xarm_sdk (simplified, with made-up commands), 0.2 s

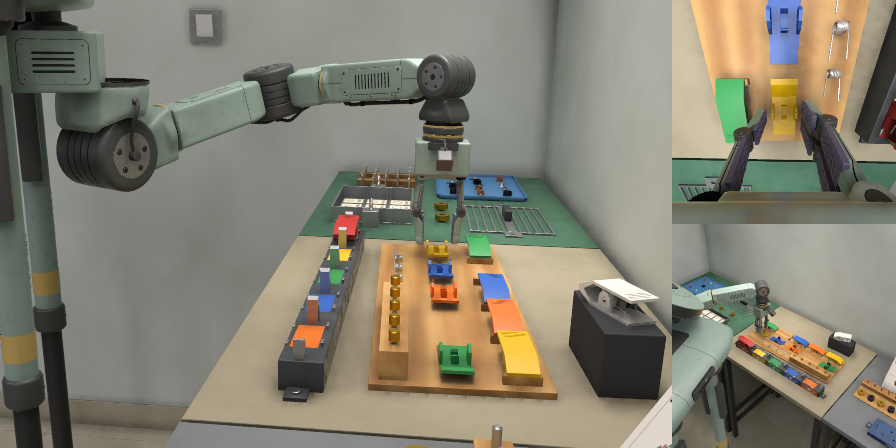R 733 -74 48, -1 -1 -100, -94 33 1, 44. Base. Camera 287 -1147 350, 24 94 -25, 97 -25 1
arm.set_servo_cartesian([732.5, -74.4, 47.6, 179.7, -0.6, -109.4])
arm.set_gripper_position(315)
base.move(0.0, 0.0, 0.0)

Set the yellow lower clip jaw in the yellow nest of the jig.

arm.set_servo_cartesian([732.5, -74.3, 36.3, 179.7, -0.6, -109.4])
base.move(-0.2, 0.1, 0.0)
